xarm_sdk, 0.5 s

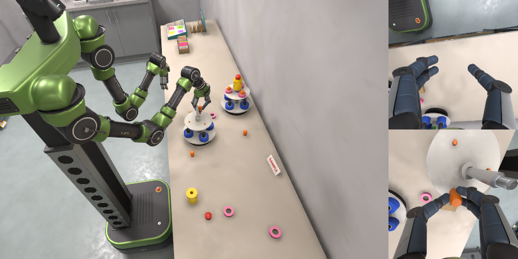R 534 162 173, -13 -7 -99, -95 -27 15, 10, tips 0 -13 142, 12 14 145, -12 14 146. L 346 491 132, 0 0 -100, 22 98 0, 56, tips 0 37 145, 12 -36 147, -12 -36 147. Base. Camera 439 -803 1044, 3 68 -73, 99 -13 -7
right.set_servo_cartesian([534.2, 161.8, 172.9, 171.5, -2.1, -74.1])
right.set_gripper_position(65)
right.move_thumb(0.0, -12.8, 142.4)
right.move_index(11.5, 13.6, 145.4)
right.move_middle(-11.5, 14.4, 145.6)
left.set_servo_cartesian([346.3, 491.1, 132.2, -179.8, -0.1, 167.2])
left.set_gripper_position(379)
left.move_thumb(0.0, 37.2, 145.4)
left.move_index(11.5, -36.2, 146.7)
left.move_middle(-11.5, -36.0, 146.9)
base.move(0.0, 0.0, 0.0)

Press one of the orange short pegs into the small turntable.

right.set_servo_cartesian([532.4, 159.8, 141.1, 171.6, -2.0, -74.2])
right.set_gripper_position(0)
right.move_thumb(0.0, 18.3, 123.3)
right.move_index(11.5, -15.3, 129.4)
right.move_middle(-11.5, -14.6, 130.0)
left.set_servo_cartesian([345.0, 490.8, 132.2, -179.8, -0.1, 167.2])
left.set_gripper_position(382)
left.move_thumb(0.0, 36.9, 145.5)
left.move_index(11.5, -36.0, 146.8)
left.move_middle(-11.5, -35.8, 146.9)
base.move(-0.1, -0.1, 0.0)
